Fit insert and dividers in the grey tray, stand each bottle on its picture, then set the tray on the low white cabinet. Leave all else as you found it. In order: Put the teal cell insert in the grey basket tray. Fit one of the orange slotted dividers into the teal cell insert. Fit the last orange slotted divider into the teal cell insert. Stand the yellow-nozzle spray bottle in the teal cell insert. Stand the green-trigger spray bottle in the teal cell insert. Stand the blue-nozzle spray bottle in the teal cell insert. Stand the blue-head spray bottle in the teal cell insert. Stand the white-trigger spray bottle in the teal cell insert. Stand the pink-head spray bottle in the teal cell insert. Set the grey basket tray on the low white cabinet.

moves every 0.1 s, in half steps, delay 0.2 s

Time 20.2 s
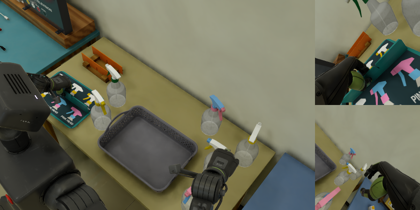C553 R551742370521596520543472586036t515521624i524573626m506573625r490540566l479539560e507725271 L396815507490597520431508428000t515461623i523448625m506449625r490460563l479460556e326720468

L504390498
L504390498r500499497l500499498
L503390499
L501390498e477452465
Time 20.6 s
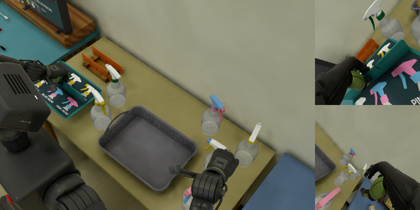C553 R551742370521596520543472586036t515521624i524573626m506573625r490540566l479539560e507725271 L397793506490597521431509428000t516461623i524449625m507449625r490460559l479460554e321706463

L505390496r500499498l500499498e481460467
L509390494e489462472
L521398485500498500500e495474485
L536406473r499498499
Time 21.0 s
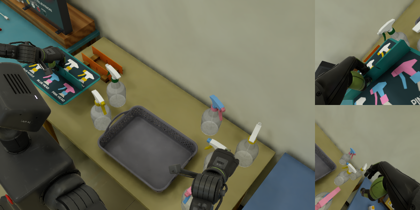C553 R551742370521596520543472586036t515521624i524573626m506573625r490540566l479539560e507725271 L398769506490597521431508428000t516461623i524449625m507449625r490459557l478459552e317696456

L557426458
L572448448500498500500
L568472451
L557488458500496500500
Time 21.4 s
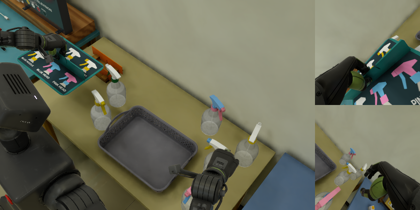C553 R551742369521596521543472586036t515521624i524573626m506573625r490540566l479539560e507725271 L408750498490597521432508427000t516461623i524449625m507449625r490457556l478459551e322704463

L554494458e601634565
L565496449500498500500e629608557
L580496437500498500500e651570552
L587496432e651526542
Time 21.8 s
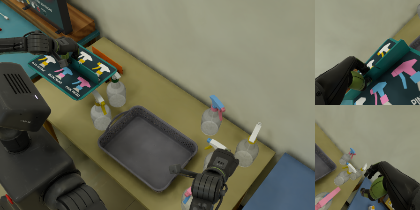C553 R551743370521596520543472586036t515521624i524573626m506573625r490540566l479539560e507725271 L421748488490597520433508426000t516461623i524449625m507449625r490457556l478459551e344732478

L587496432e638488532
L585496433e622450524
L582496433500498500500e615424515
L579496434e614424503
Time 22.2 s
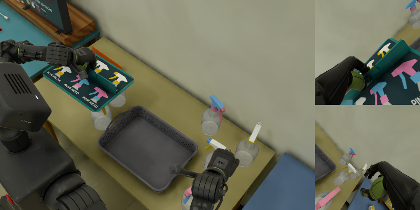C553 R551743370521596520543472586036t515521624i524573626m506573625r490540566l479539560e507725271 L441748474489597520434508426000t516461623i524449625m507449625r490457556l478459551e374731486

L581498435500498500500e615438489
L582498433e616448476
L583498432e609446465
L582498433498498499500e601436455
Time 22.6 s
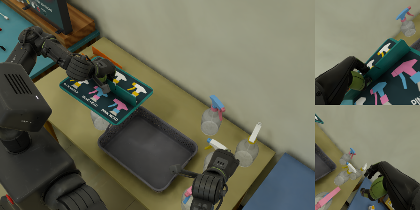C553 R551743370521596520543472586036t515521624i524573626m506573625r490540566l479539560e507726271 L460748460488597520435508424000t516461623i524449625m507449625r490457556l478459551e400716484

L581502435e592432447
L580512437e585438440
L576528439501498498500e578450436
L562552449e570488440
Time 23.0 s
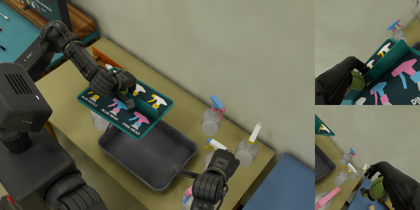C553 R551743369520596520543472586036t515521624i524573626m506573625r490540566l479539560e506726271 L479749445488597519436508423000t516461623i524449625m507449625r490457556l478459551e421702473

L549576460e559532454
L530592474e541554472
L516600486e529562480
L504602493e521564485
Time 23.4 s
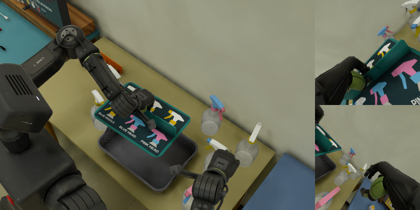C553 R551743369520596521543472586036t515521624i524573626m506573625r490540566l479539560e507725271 L493763435488597520437508422000t516461623i524449625m507449625r490457556l478459551e434705462

L500596493e516558486
L500580496e509558489
L498556496498500499500e504548493
L498524499e498526499
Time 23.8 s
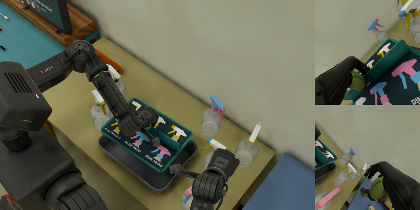C553 R551743370520596520543472586036t515521624i524573626m506573625r490540566l479539560e507726271 L495785434488597520437508422000t516461623i524449625m507449625r490457556l478459551e438719460

Le502508497
hold
L496498500
hold
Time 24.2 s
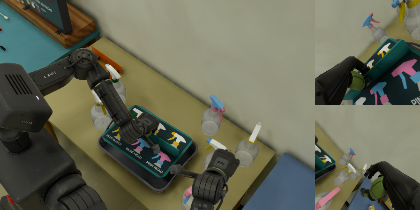C553 R551743370520596521543472586036t515521624i524573626m506573625r490540566l479539560e507726271 L495791434488597520438508422000t516461623i524449625m507449625r490457556l478459551e438722459

hold
hold
L496496502
hold
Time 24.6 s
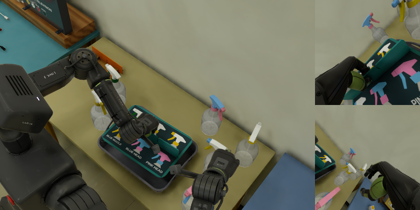C553 R551743369520596521543472586036t515521624i524573626m506573625r490540566l479539560e507726271 L495791433488597519438508422000t516461623i524449625m507449625r490457556l478459551e438722460

hold
hold
L498524499504506498500
L498552499507510497500
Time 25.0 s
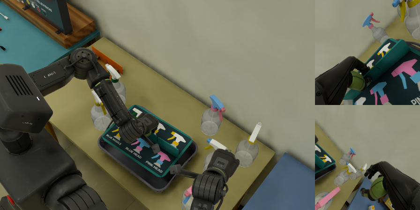C553 R551743370520596521543472586036t515521624i524573626m506573625r490540566l479539560e507726271 L495791434488597519438508422000t516461623i524449625m507449625r490457556l478459551e437721460

L498564499505506496500
L498564499502502497500
L497564498e502538485
L496562500e504534482
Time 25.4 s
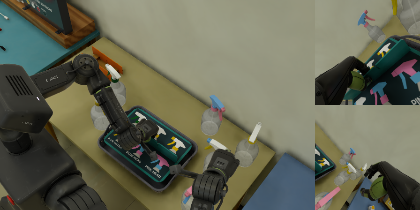C553 R551743369520596521543472586036t515521624i524573626m506573625r490540566l479539560e507726271 L495804434491597523434512426000t516461623i524449625m507449625r490457556l478459551e438730458

L497554501e497544486
L498546499e489552491
L498530499
L497518501
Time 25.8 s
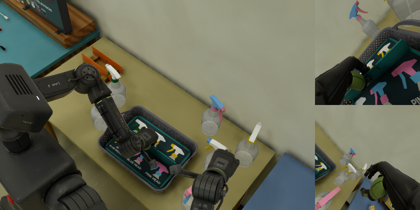C553 R551743369520596521543472586036t515521624i524573626m506573625r490540566l479539560e507726271 L495817434491597523434512426000t516461623i524449625m507449625r490457556l478459551e437739455

hold
L497500501
hold
hold
Lt503479491i497510496m498511494
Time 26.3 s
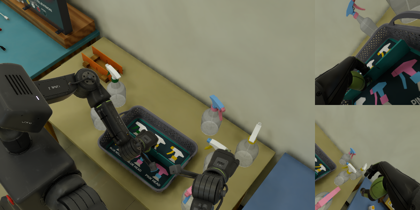C553 R551743369520596521543472586036t515521624i524573626m506573625r490540566l479539560e507725271 L495820434491597524434512426000t516461623i524449625m507449625r490457556l478459551e437741454

Lt500501500i500501500m500501500
Lt500502500i500498500m501498500
Lt500503500i500496500m503496500
Lt500509500i501488500m501487500r500501502l500501501
Lt500510501i500487500m501487500r501503503l501503503
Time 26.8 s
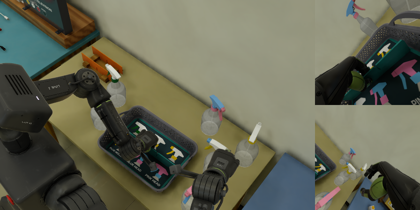C553 R551743369520596521543472586036t515521624i524573626m506573625r490540566l479539560e507725271 L495820434491597524434512426002t515464624i524447625m506447625r490457556l478459551e437741454

L498498499t500506501i499491500m500491500r500502506l501502505
Lt500501500i499497500r500501504
L497482501t500502500i499497500m499497500
L497454501r500500502l500500502
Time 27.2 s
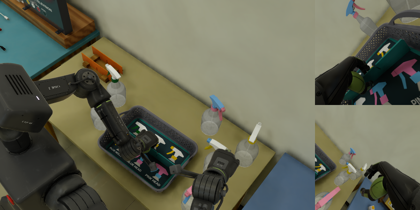C553 R551743369520596521543472586036t515521624i524573626m506573625r490540566l479539560e507725271 L495820434491597523434512426023t515473624i524435625m507435625r490460560l479461555e437742454

L495430504m500498500r500500502
L491416511r500500502l500500502e495450527
L484412525r500500502e488440535
L474414545r500500502l501500502
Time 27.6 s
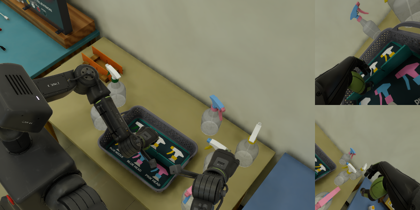C553 R551743369520596521543472586036t515521624i524573626m506573625r490540566l479539560e507725271 L495809434492597523434512426027t515474624i523432625m506432625r490459563l478461557e436734459

L469416556r500500502
L465416560497500501500
L465416560e442442551
Re500498500 L465416560e443440542
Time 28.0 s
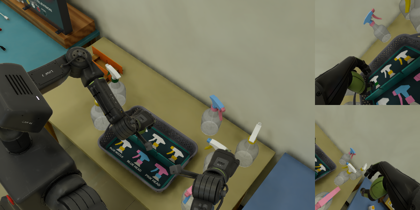C553 R551743370520596521543472586036t515521624i524573626m506573625r490540566l479539560e507725271 L489790444492597523434512426027t515474624i523432625m506432625r490459565l479461559e426722470

L465420563500500500500e434446541
L461430570e427456537
L457438577498500499500e417462535
L453452584
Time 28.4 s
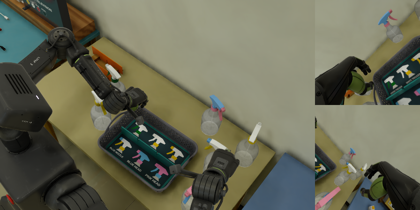C553 R551743369520596521543472586036t515521624i524573626m506573625r490540566l479539560e506725271 L482772458492597522434511426027t515474624i523432625m506432625r490459566l479461559e411710480

L449464589
L448478590
L449488593497500501500e409496514
L448494595
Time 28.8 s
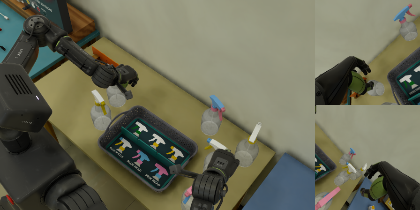C553 R551743370520596521543472586036t515521624i524573626m506573625r490540566l479539560e506725271 L471763476493598521434511426027t515474624i523432625m506432625r490459566l479461559e390706486

L446496594498500499500
L446498594
L446502594
L447508592498500499500e439506492
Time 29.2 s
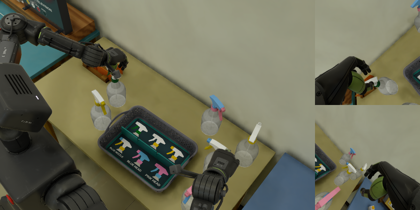C553 R551743370520596521543472586036t515521624i524573626m506573625r490540566l479539560e506726271 L460762497493598519434510426027t515474624i523432625m506432625r490459566l479461559e370708487

L448518590
L450530587498500499500
L454544582
L458556575
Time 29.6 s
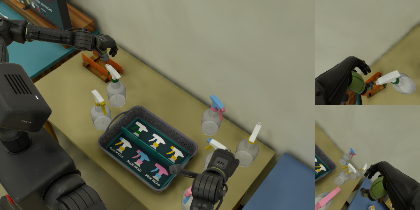C553 R551743370520596521543472586036t515521624i524573626m506573625r490540566l479539560e507726271 L448765517494598518434509426027t515474624i523432625m506432625r490459566l479461559e358711485

L460568567498500499500
L464576562
L467580557e508520503
L469582554e518520504
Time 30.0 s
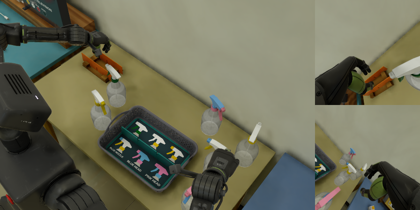C553 R551743370521596521543472586036t515521624i524573626m506573625r490540566l479539560e507726271 L439779533494599516434508426027t515474624i523432625m506432625r490459566l479461559e356716484

L470580552499500497500
L469578549
L473566542
L481546531500500500500
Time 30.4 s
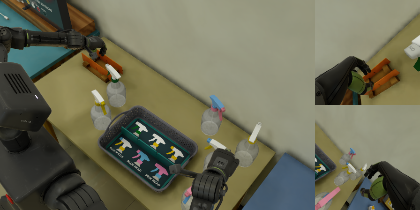C553 R551742370521596521543472586036t515521624i524573626m506573625r490540566l479539560e506725271 L432797546495599515434508425027t515474624i523432625m506432625r490459566l479461559e360721485

L489526517
L496510507
hold
hold
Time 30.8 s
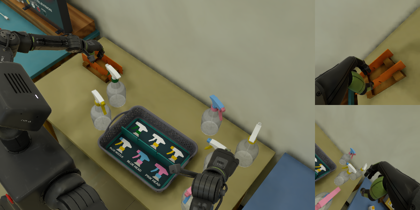C553 R551743370521596520543472586036t515521624i524573626m506573625r490540566l479539560e506725271 L429807552495599515434508426027t515474624i523432625m506432625r490459566l479461559e363725485

hold
hold
L499498497
L500498496
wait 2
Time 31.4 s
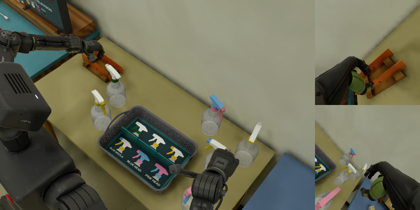C553 R551742370521596521543472586036t515521624i524573626m506573625r490540566l479539560e506725271 L429807552495599515434508425027t515474624i523432625m506432625r490459566l479461559e363725485

hold
L495514492498500499500
L493530489498500496500
L494532491
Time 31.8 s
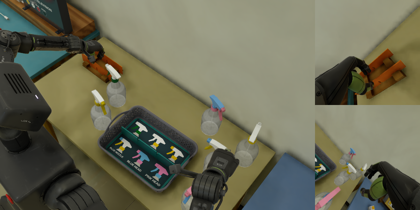C553 R551742370521596521543472586036t515521624i524573626m506573625r490540566l479539560e506725271 L429808551495599515434508425027t515474624i523432625m506432625r490459566l479461559e363725485

L498526496
L501516498
L501510498
hold
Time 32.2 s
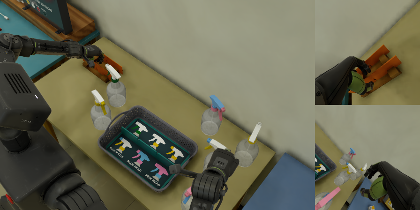C553 R551742370521596520543472586036t515521624i524573626m506573625r490540566l479539560e506725271 L428815550496599514434508425027t515474624i523432625m506432625r490459566l479461559e364729485

hold
hold
Lt500496500i500503500m500505500
hold
Lt500496500i500504500
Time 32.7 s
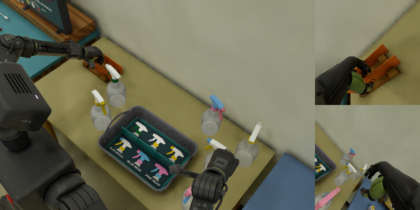C553 R551742370521596520543472586036t515521624i524573626m506573625r490540566l479539560e506725271 L428815550496599515434509425026t515474624i523433625m506433625r490459566l479461559e364729485

Lt500496500i500504500m500505500
hold
Lt500497500i500504500m500505500
Lt500496500i500504500m500505500
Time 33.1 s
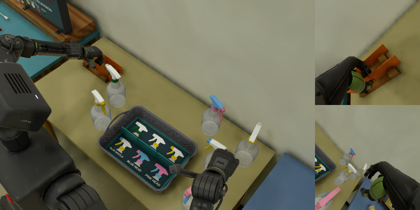C553 R551743370521596521543472586036t515521624i524573626m506573625r490540566l479539560e506725271 L428815550496599515434509425015t515469624i523437625m506440625r490459566l479461559e364729485

Li500504500m500505500
Lt499496500i500504500m500505500
Lt499496500i500504500m500505500
Lt500496500i500504500m500504500
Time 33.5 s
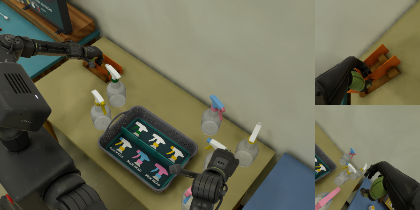C553 R551742370521596520543472586036t515521624i524573626m506573625r490540566l479539560e506725271 L428815550496599515434509425006t515465624i523442625m506445625r490459566l479461559e364729485

Lt500496500i500504500m500501500
Lt500501500i500504500
Lt501492498i499502499m499505498
Lt503476490i498510496m499513493r500500498l500499498
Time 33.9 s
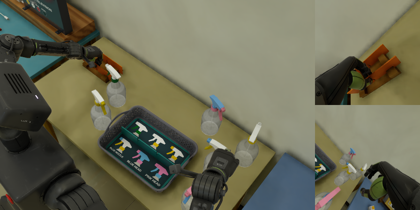C553 R551742370521596521543472586036t515521624i524573626m506573625r490540566l479539560e506725271 L428815550496599515434509425001t515463625i524446625m507447626r490459566l479461559e364729485

Lt506461479i496517491m498520488r500500497l500500497
L498482499t506458474i496519489m497522485l501500497
L498454499i495520489m495523485r500500497l501499497e487470501
L498426499r500500497l501499498
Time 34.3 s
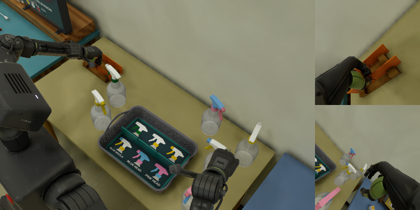C553 R551743370521596520543472586036t515521624i524573626m506573625r490540566l479539560e506725271 L428814550496599515434508425000t515460624i522448624m507448625r490459563l479461557e364728485

L500406496l500500498
L500396496i495519490r500500497l500500498
L500390496
L500390496502502501500i495519490r500499497l500499498
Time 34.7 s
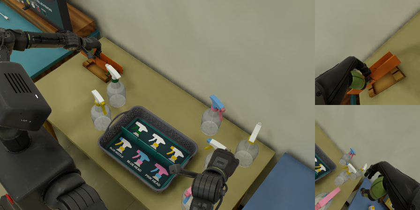C553 R551742370521596520543472586036t515521624i524573626m506573625r490540566l479539560e506725271 L428795550497599515434509425000t515459624i524448624m507448625r490459560l479460554e357720485

L503390495
L503390495
L504390490499502502500t506460475i495520490r500499499l500499499e492464495
L510392480499506502500
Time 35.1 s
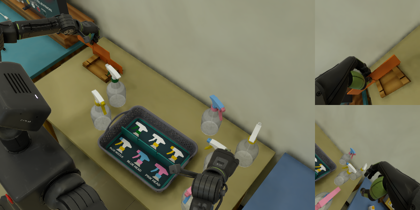C553 R551743370521596520543472586036t515521624i524573626m506573625r490540566l479539560e506725271 L429771549497599515433509426000t515459624i523448625m507448625r490459557l479459552e352713483

L518398464500512500500
L529416445500518500500r499499499
L540442428500524500500
L549464415500530500500
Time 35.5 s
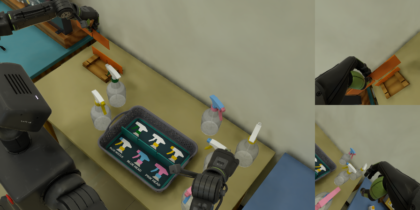C553 R551742370521596520543472586036t515521624i524573626m506573625r490540566l479539560e507726271 L433750541498599515427509433000t515459624i524448625m507448625r490458557l478459551e350707482

L551482407500532500500
L552492405498532499500e512490503
L552498405498532499500e514492504
L552498405498532499500e520492506
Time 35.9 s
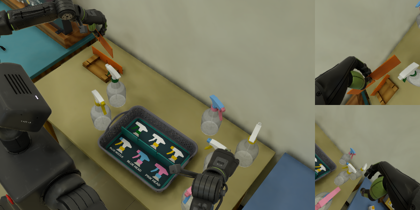C553 R551742370521596520543472586036t515521624i524573626m506573625r490540566l479539560e507725271 L445745522501599516413509452000t515459624i524448625m507448625r490457556l478459551e351706482

L552500405498532499500e526492507
L552500405500532500500e532494508
L552498405500534500500e537492509
L552498405498534499500e542488508
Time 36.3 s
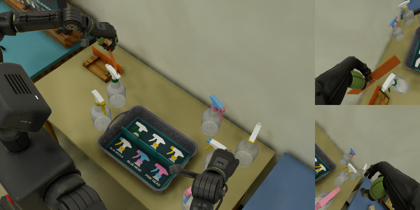C553 R551742370521596520543472586036t515521624i524573626m506573625r490540566l479539560e507725271 L458745501505599515404509474000t515459624i524448625m507448625r490457556l478459551e357704484

L552498405498532499500e550488507
L551500407501532498500e552490507
L549506406499532497500e556492504
L548516408498532499500
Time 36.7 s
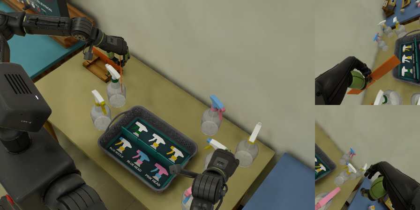C553 R551742370521596521543472586036t515521624i524573626m506573625r490540566l479539560e506725271 L470745480509599514400509499000t515459624i524448625m507448625r490457556l478459551e367701485

L548528412500532500500
L546540415498530499500
L543554421498526499500
L538564427501524498500e566524496
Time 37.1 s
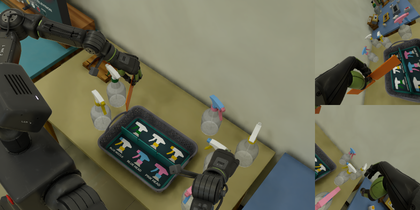C553 R551743369520596521543472586036t515521624i524573626m506573625r490540566l479539560e507726271 L482752461512599511403509523000t515459624i524448625m507448625r490457556l478459551e382702486

L534572434499524497500e566528492
L532578437498522499500
L531580439500522500500
L531580439499520497500
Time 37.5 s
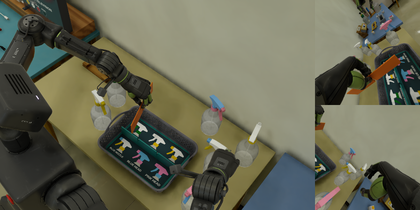C553 R551743369520596521543472586036t515521624i524573626m506573625r490540566l479539560e506725271 L491768446514599508409509540000t515459624i524448625m507448625r490457556l478459551e396709485

L530580441499520497500
L530578441500520500500e561542474
L529574443501520498500e562540468
L524564451499518497500
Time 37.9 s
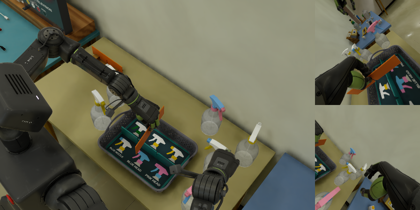C553 R551743370520596521543472586036t515521624i524573626m506573625r490540566l479539560e506726271 L499786433515599506416509554000t515459624i524448625m507448625r490457556l478459551e410719480

L518546464499512497500
L508528479500506500500
L503508492
hold
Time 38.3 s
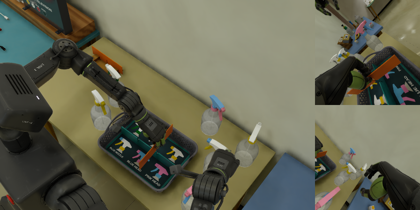C553 R551743369520596521543472586036t515521624i524573626m506573625r490540566l479539560e506725271 L504798424516599505422510562000t515459624i524448625m507448625r490457556l478459551e418726475

hold
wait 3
L494498501
hold
hold
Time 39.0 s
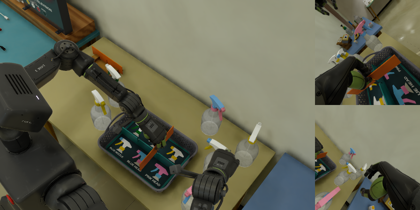C553 R551743369520596521543472586036t515521624i524573626m506573625r490540566l479539560e506725271 L504798424516599505422510562000t515459624i524448625m507448625r490457556l478459551e419726475

L497498501
hold
L497500501500502500500
L501512503502504501500
L504524505502506504500
